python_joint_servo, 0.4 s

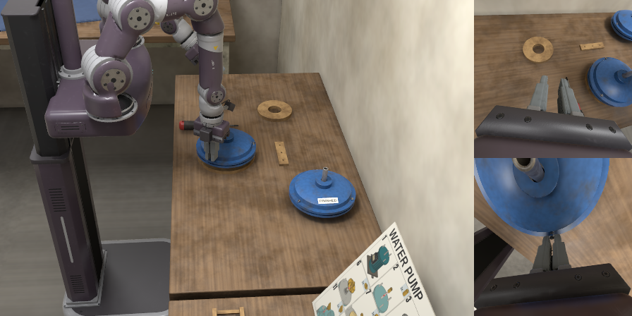R joints -22 29 47 102 1 2 142, 319 -84 72, -1 0 -100, 87 -50 -1, 8. L joints 39 -6 79 105 120 45 2, 361 254 170, 68 -24 -69, -35 -94 -1, 22. Torso joints 800. Base. Camera 261 -1403 1080, 8 79 -61, 100 -9 2
right.servo_j([-0.384, 0.511, 0.824, 1.786, 0.009, 0.028, 2.471])
right.gripper.move(0.008)
left.servo_j([0.672, -0.106, 1.376, 1.833, 2.091, 0.785, 0.033])
left.gripper.move(0.022)
torso.move(0.800)
base.move(0.000, 0.000, 0.000)

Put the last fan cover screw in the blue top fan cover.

right.servo_j([-0.384, 0.530, 0.829, 1.772, 0.011, 0.018, 2.469])
right.gripper.move(0.000)
left.servo_j([0.672, -0.103, 1.377, 1.830, 2.091, 0.786, 0.034])
